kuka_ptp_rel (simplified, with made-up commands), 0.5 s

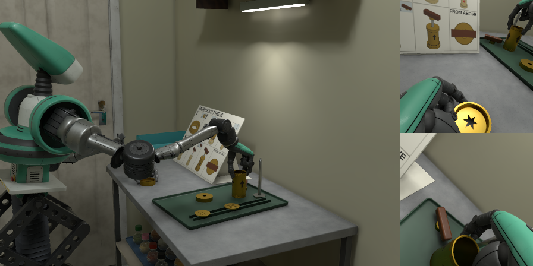R joints 61 58 -38 77 -117 67 -173, 623 -428 944, 0 0 -100, 100 1 0, 45, tips 15 17 124, 24 77 125, 6 78 125, -10 41 59, -21 40 53. L joints 26 26 -46 118 34 -52 60, 415 -94 865, -15 -71 -68, -98 21 0, 39, tips 15 -9 124, 15 -83 126, 6 -44 71, -10 -40 63, -21 -39 57. Torso joints 237. Base. Camera -367 -1594 1424, 56 80 -21, 82 -57 0

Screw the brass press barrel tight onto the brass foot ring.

R: PTP_REL {A1 7.95, A2 9.02, A3 -13.71, A4 13.31, A5 9.90, A6 -2.57, A7 3.30}
R: GRIP(30.4)
R: SET_thumb({thumb_x 0.0, thumb_y 1.0, thumb_z 0.0})
R: SET_middle({middle_x 0.1, middle_y -1.2, middle_z -0.7})
R: SET_ring({ring_x 0.1, ring_y 0.7, ring_z -1.0})
R: SET_little({little_x -0.5, little_y 1.0, little_z -0.9})
L: GRIP(24.1)
L: SET_middle({middle_x 0.0, middle_y -0.1, middle_z -4.3})
L: SET_ring({ring_x 0.2, ring_y -0.4, ring_z -4.1})
L: SET_little({little_x -0.5, little_y -0.3, little_z -2.3})
